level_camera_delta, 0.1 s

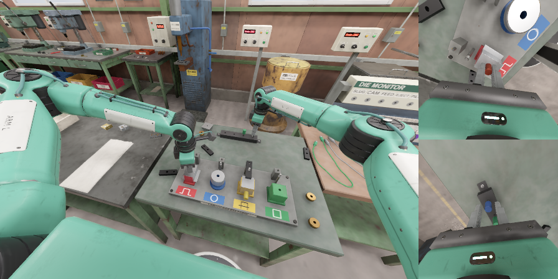R 247 489 583, -1 100 0, -46 -1 -89, 32. L -77 465 329, 0 100 0, 12 0 -99, 15. Base. Camera 558, 0 69 73, 100 0 0

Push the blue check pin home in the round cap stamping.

R500509500 L500508500500500500485 B500500500
